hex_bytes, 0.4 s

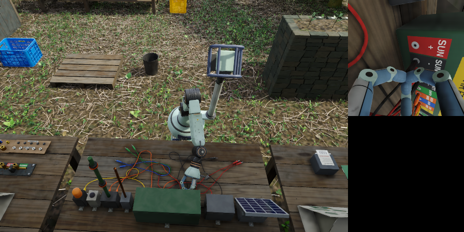R 81 1320 590, -29 52 -80, -62 -74 -25, 0, tips 0 -7 133, 3 3 133, -7 5 133. Base. Camera 1359, 0 74 67, 100 0 0

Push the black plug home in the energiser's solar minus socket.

84B83788C800800800F088008008008008008008008008007FC800800
